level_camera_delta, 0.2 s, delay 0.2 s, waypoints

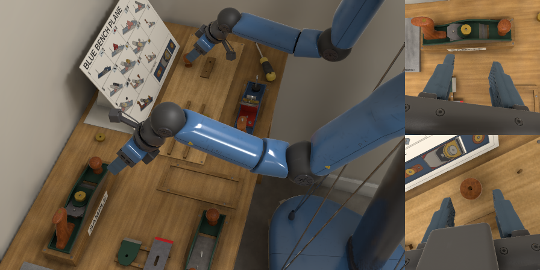R -26 1187 1252, -47 84 28, 51 0 86, 56. L -202 1017 691, -57 82 8, 43 21 88, 50. Base. Camera 1269, 0 80 60, 100 0 0

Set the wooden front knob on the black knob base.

R494512503500500500500 L501500499501501500500 B500500501
